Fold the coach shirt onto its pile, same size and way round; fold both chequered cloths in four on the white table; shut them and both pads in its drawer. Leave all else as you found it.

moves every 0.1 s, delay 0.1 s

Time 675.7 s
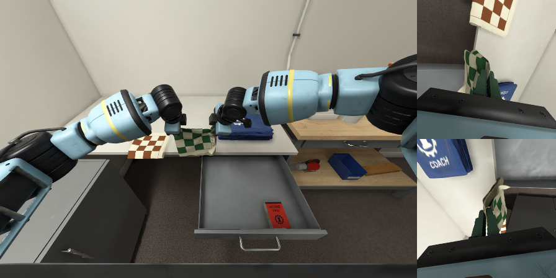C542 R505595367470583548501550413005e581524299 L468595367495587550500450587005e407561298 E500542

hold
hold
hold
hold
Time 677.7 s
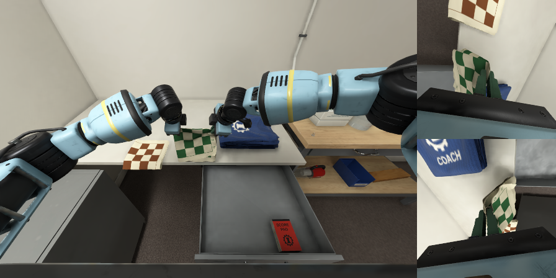C542 R505595367470583548501550413005e581524299 L468595366495587550500450587005e407561297 E500542

hold
hold
hold
hold
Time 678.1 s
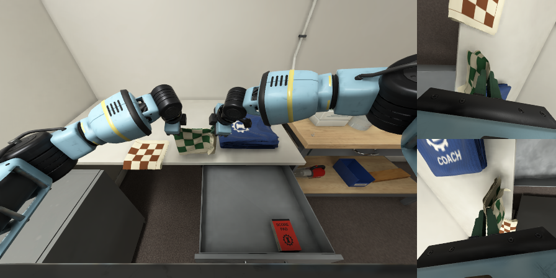C542 R505595367470583548501550413005e581524299 L468595366495587550500450587005e407561298 E500542

hold
hold
hold
hold
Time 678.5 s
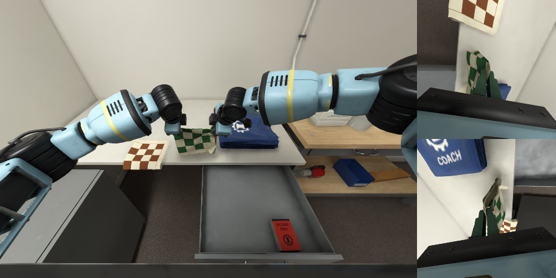C542 R505595367470583548501550413005e581525300 L468595367495587550500450587005e407561298 E500542

hold
R498499504501500500500 L498499504501500500500
R497498508502500500500 L497498508503500500500
R495497513504500500500 L495497513504500500500
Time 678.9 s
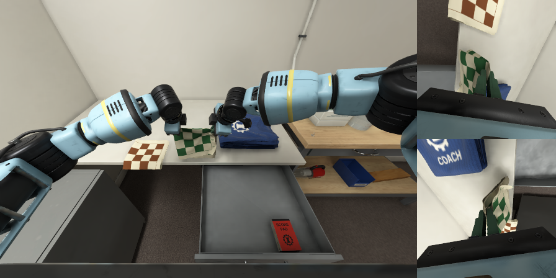C542 R505595367470582548501551414005e581525300 L468595367495586550500450586005e407561298 E500542

R493496518506500500500 L493496518506500500500
R491495522507500500500 L491495522507500500500
R490494525508500500500 L490494525508500500500
R490493526508500500500e483504503 L490494526509500500500
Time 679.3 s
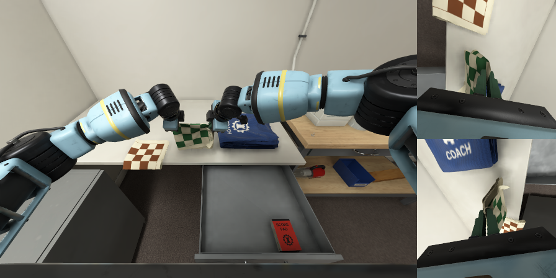C542 R502593375471579555501557418005e577526301 L465593374495582557500443582005e406561298 E500542

R490494527509500500500e482504503 L491494527509500500500
R492495527508500500500e484507503 L493496527508500500500
R495500527507500500500e485512504 L495500527507500500500
R497499529507500501500e485513504 L497500528507500500500
